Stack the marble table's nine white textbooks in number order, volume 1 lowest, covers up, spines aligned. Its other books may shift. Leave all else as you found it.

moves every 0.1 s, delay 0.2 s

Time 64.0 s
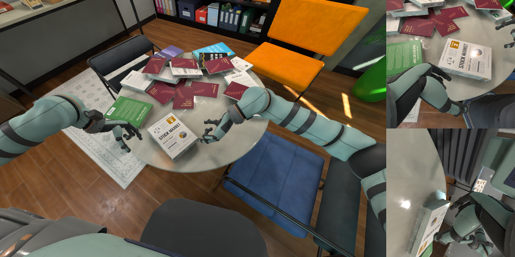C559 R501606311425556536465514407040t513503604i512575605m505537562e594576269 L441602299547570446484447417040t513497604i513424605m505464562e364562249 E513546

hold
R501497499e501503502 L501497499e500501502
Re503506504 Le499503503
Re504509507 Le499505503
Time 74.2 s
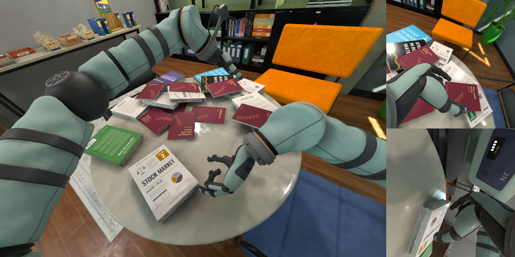C546 R497575284426556538463514408040t513503604i512575605m505537562e596566255 L527553350564555446474450417040t513497604i513424605m505464562e440530302 E515524

L500531498
L500520498
L500509498
hold
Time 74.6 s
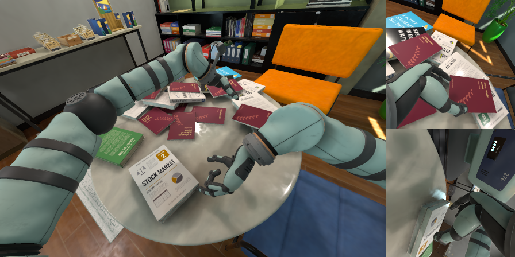C546 R497576284426556538463514408040t513503604i512575605m505537562e596566255 L527570350564555446474450418040t513497604i513424605m505464562e438540303 E515524

hold
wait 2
L499497499
hold
hold
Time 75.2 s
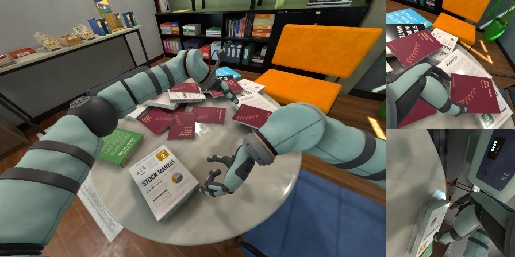C546 R497576284426556538463514408040t513503604i512575605m505537562e596566255 L527573350564555446474450417040t513497604i513424605m505464562e437542303 E515524

hold
R500491499
R500482499
R500470499
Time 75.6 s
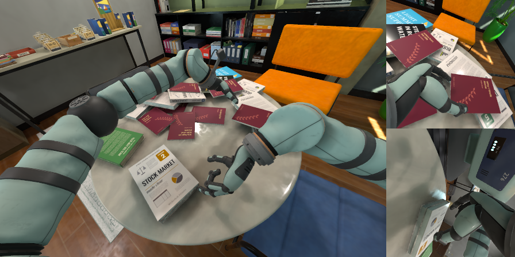C546 R497575284426556538463514408040t513503604i512575605m505537562e596566255 L527573350564555446474450417040t513497604i513424605m505464562e437542303 E515524

R499459499
R499455499
R499456499
R500466499
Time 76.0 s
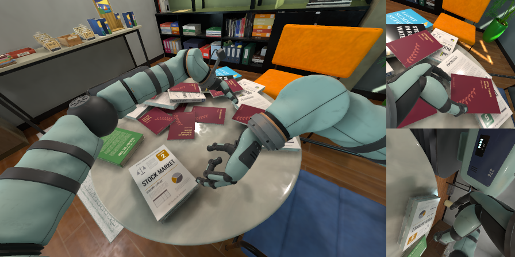C546 R497561284426556538463514408040t513503604i512575605m505537562e595559258 L527573350564555446474450417040t513497604i513424605m505464562e437542303 E515524

R500478499
R500489499
hold
hold
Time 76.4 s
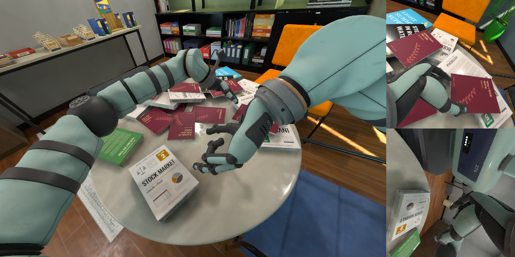C546 R497548284426556538463514408040t513503604i512575605m505537562e593551261 L527573350564555446474450417040t513497604i513424605m505464562e438542303 E515524

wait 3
R499498499
hold
R499499498
hold
hold
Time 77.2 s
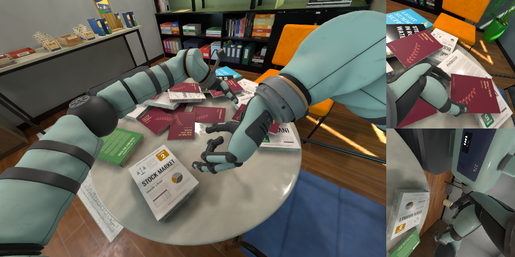C546 R497548284426556538463514408040t513503604i512575605m505537562e593550261 L527573350564555446474450417040t513497604i513424605m505464562e437542303 E515524

hold
R500496500500500501500
R499491503499501505500
R498485508497502509500e501502499
R498477514495503514500e502499499
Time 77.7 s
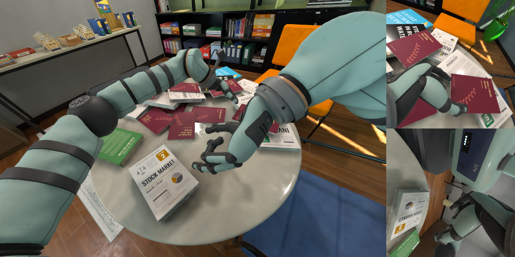C546 R497548284426555538463513408040t513503604i512575605m505537562e593551261 L527573350564555446474450417040t513497604i513424605m505464562e437542303 E515524

R500468520495505519500e503501498
R505460528494508524500e503503498
R511452537493511528500e504503497
R521446547492515532500e504503497
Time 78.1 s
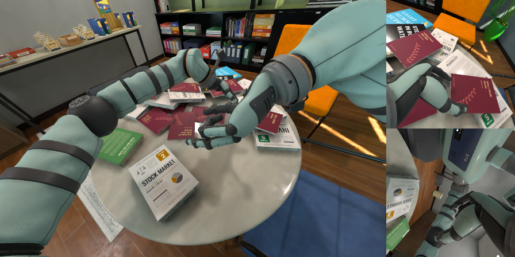C546 R496538290418542539457499410040t513503604i512575605m505537562e594550260 L527573350564555446474450417040t513497604i513424605m505464562e437542303 E515524

R534442558491520536500e504504496
R551443569489526538500e504504496
R571449577487531538500e505505496
R590461581484535538500e505506496
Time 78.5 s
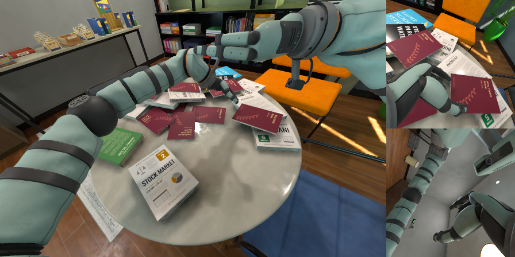C546 R505514312416507554447465423040t513503604i512575605m505537562e596550259 L527573350564555446474450417040t513497604i513424605m505464562e437542303 E515524

R606476580480537537500e504505497
R605490573478536534500e498503501
R587503564475533530500e488500509
R567518556471529525500e482497513
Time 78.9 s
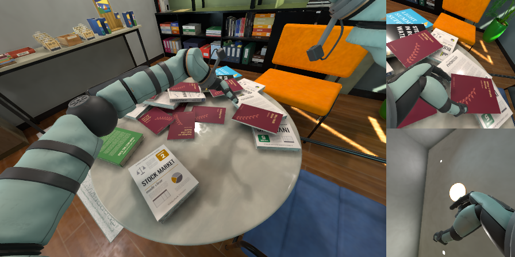C547 R545496348455488589451420465040t513503604i512575605m505537562e598550256 L527572350564555446474450417040t513497604i513424605m505464562e437541303 E515524

R550535547467522521500e480496515 L499499498500501500500
R535547537465514518500e479496515 L499499499
R519553526464507515500e478495514
R502552514465500512500e479492512
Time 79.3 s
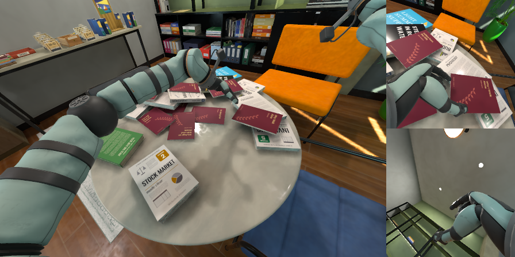C546 R578505374495520598482403519040t513503604i512575605m505537562e594548260 L527573350564555446473450418040t513497604i513424605m505464562e438542303 E515524

R489547504469493510500e481491511
R481540497474489509500e482491510
R477532493479487507500e483491509
R475523489483486506500e485491507
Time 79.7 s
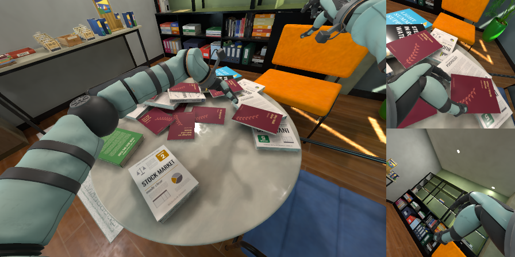C546 R581530382487564576499424565040t513503604i512575605m505537562e586546265 L527573350563555446473450418040t513497604i513424605m505464562e438542303 E515524

R476516487487487506500e487494507
R480509488491489505500e488494506
R486505490495491503500
R491502492497494502500
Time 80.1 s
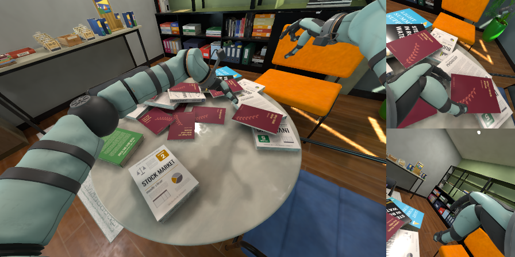C546 R571543378466579551491443582040t513503604i512575605m505537562e582543267 L527573350563555446473450418040t513497604i513424605m505464562e438542303 E515524

R495500494
hold
hold
hold
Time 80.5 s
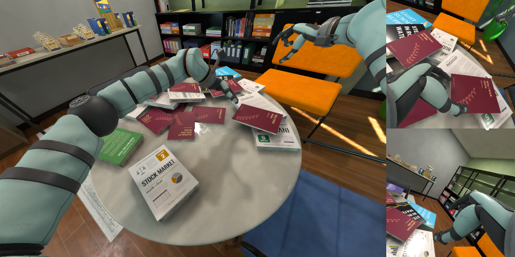C546 R566545376459580543485447583040t513503604i512575605m505537562e580542268 L527573350563555446473450418040t513497604i513424605m505464562e438542303 E515524

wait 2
R498498495
R498498494
R499498495
hold
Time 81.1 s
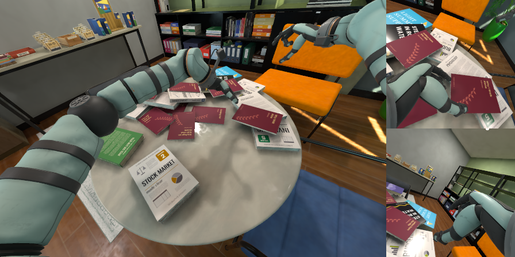C546 R566545376459580544485447583040t513503604i512575605m505537562e581543268 L527573350563555446473450418040t513497604i513424605m505464562e438542303 E515524

hold
R499506497
R499515497
R499527497
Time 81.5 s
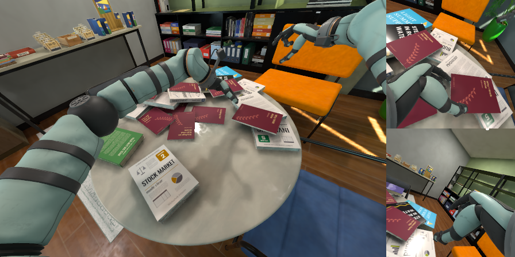C546 R566545375459580544485447583040t513503604i512575605m505537562e582543267 L527573350563555446473450418040t513497604i513424605m505464562e438542303 E515524

R500538497
R500542497
R499540497
R499530497
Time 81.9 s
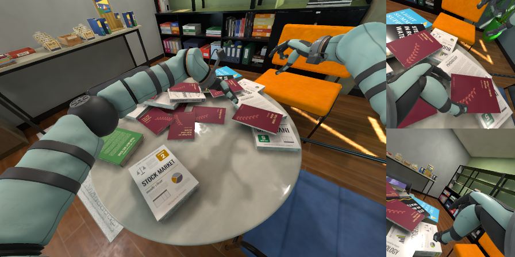C546 R566557375459580544485447583040t513503604i512575605m505537562e583552266 L527573350563555446473450418040t513497604i513424605m505464562e438542303 E515524

R499519497
R499508497
R499500497
R499498497
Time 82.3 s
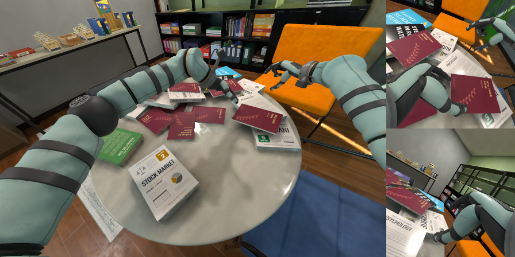C546 R566572375459580544485447583040t513503604i512575605m505537562e583560265 L527573350563555446473450418040t513497604i513424605m505464562e438542303 E515524

hold
R499499497 L500499498
R499504498 L500504499
R499510499499500500500 L501511501
R500515499 L500516501
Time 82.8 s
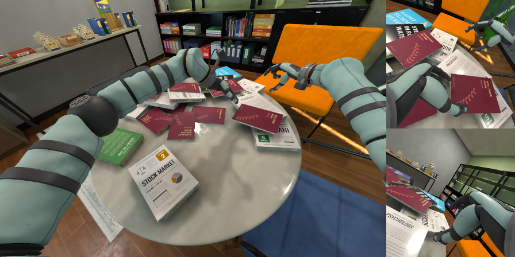C546 R566573375459580544485447583040t513503604i512575605m505537562e582560265 L527573350563555446473450418040t513497604i513424605m505464562e438542303 E515524

R499518498 L499519499
R499515497 L500516498
R499510496 L500510498
R499505496 L499506498500500500500
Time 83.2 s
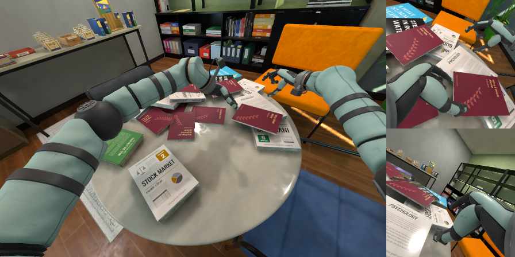C546 R566580376459581543485448584040t513503604i512575605m505537562e580562266 L528580350563555446473450418040t513497604i513424605m505464562e439546303 E515524

R498502496 L500503498
R496500495 L502501500
R493499494 L505499500
R492498494 L507498500
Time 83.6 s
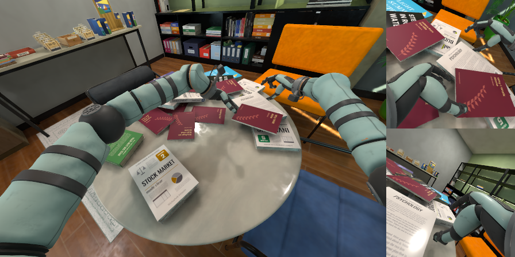C546 R566584376459581543485448584040t513503604i512575605m505537562e579564266 L528584350563555446473450418040t513497604i513424605m505464562e439548303 E515524

R493497494 L505498499
R493497493e504502497 L501498496
R492498490t505499500 L497498491
R489498484t507499501 L492498485i502497500
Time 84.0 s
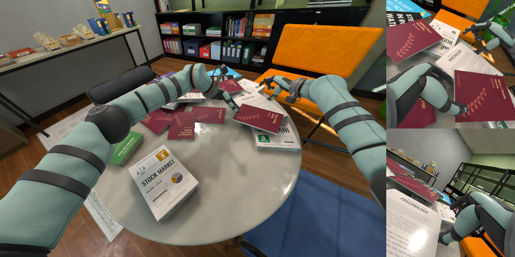C546 R564584375459581543485448584040t509504604i512575605m505537562e581567264 L530584351563555446473449418039t513497604i512426605m505464562e442548303 E515524

R486498479t508498501 L488499480i502496500
R484499475t509498501 L486499477i502495501
R482500474500501501500t510498500 L485499475
R482501474t511498500 L485500474i503494500
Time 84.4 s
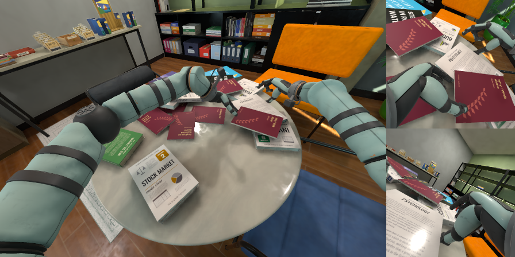C546 R560584369460581543485448584039t507504604i512575605m505537562e588570259 L527584346564555446474450418039t513497604i512427605m505464562e434548303 E515524

R482501474t513497500 L485502475499502500500
R481502475500500501500t513496500 L485502475i503492499
R481502475t514495500 L485501475
R482502475t514494500 L486501475i502490499
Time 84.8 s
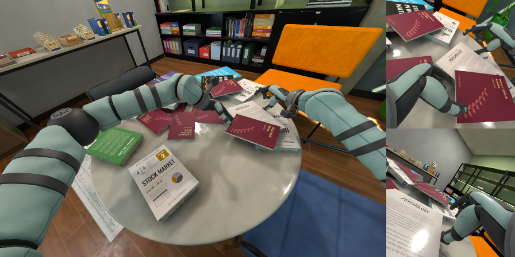C546 R554584359460581544485448584038t508506604i512575605m505537562e596575251 L520585336563555446473450418038t513497604i513429606m505464562e422547302 E515524

R482503475t515493500 L486501475i502490499
R481504475t515492499 L486501476i502489499
R481504475500501501500t515490499 L486500476500502499500
R481504475t515488499 L487501476i503490499
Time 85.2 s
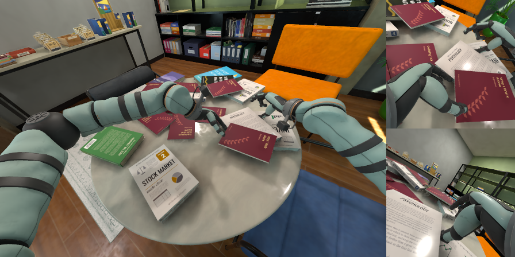C546 R547585348460581544485447584035t510508604i512575605m505537562e599580245 L513586326563555445473449418039t513497604i512427605m505464562e411547299 E515524

R481504475t516486499 L487500476
R482505475t516484499 L487500477i504491499
R483506477500501502500t516483498 L488500478e487496492
R484506480t516482498 L490501480i505491499
